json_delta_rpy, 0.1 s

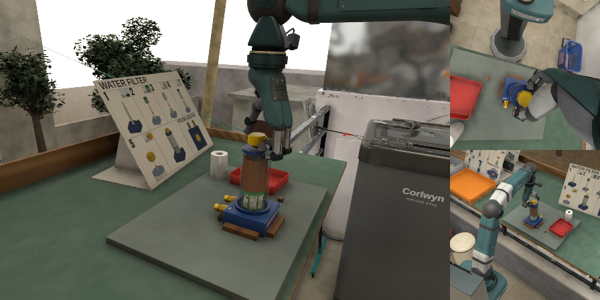R 585 -43 189, 47 -38 -80, -62 51 -60, 38, tips 15 21 125, 23 72 95, 4 75 100. Base. Camera 477 495 351, 28 -90 -32, -95 -31 4

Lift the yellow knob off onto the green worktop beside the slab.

{"arm": {"position": {"x": -1.3, "y": -0.7, "z": 0.4}, "rotation": {"roll": 0.0, "pitch": 0.0, "yaw": -9.3}, "grip": 0.38}}
